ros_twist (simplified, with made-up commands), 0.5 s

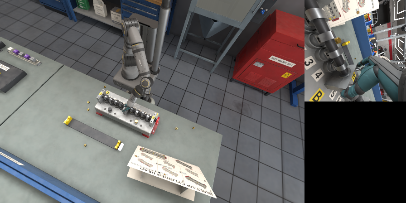R 367 141 156, 0 -46 -89, 100 -3 2, 49, tips 12 -1 105, 13 83 105, 5 38 52. Base. Camera 719 383 990, -47 -11 -87, -41 91 10

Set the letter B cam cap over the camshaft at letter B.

twist: {linear: {x: 0.000, y: 0.000, z: 0.000}, angular: {x: 0.00, y: 0.00, z: 0.00}}
gripper: {position: 0.069}
thumb: {thumb_x: 0.002, thumb_y: -0.038, thumb_z: -0.002}
index: {index_x: 0.009, index_y: 0.031, index_z: -0.005}
middle: {middle_x: -0.001, middle_y: 0.075, middle_z: 0.102}
cmd_vel: {linear: {x: 0.000, y: 0.000}, angular: {z: 0.000}}
